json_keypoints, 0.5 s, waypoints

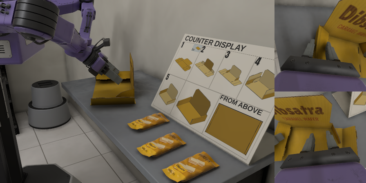R 472 -106 78, 72 14 -68, 21 -98 2, 39. L 470 90 49, 73 -11 -67, -1 -99 16, 39. Base. Camera 462 -1072 386, 9 93 -35, 100 -10 0
{"right": {"points": [385.8, -123.1, 159.5, 465.8, -76.9, 77.5, 478.4, -134.9, 78.6]}, "left": {"points": [382.4, 103.9, 130.1, 470.0, 61.3, 54.0, 470.4, 119.2, 44.7]}, "base": [0.0, 0.0, 0.000]}

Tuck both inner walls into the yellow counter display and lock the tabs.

{"right": {"points": [394.5, -154.8, 126.3, 482.8, -128.3, 42.9, 482.6, -193.4, 47.5]}, "left": {"points": [382.9, 104.3, 128.2, 470.1, 62.4, 51.5, 470.5, 119.9, 42.5]}}
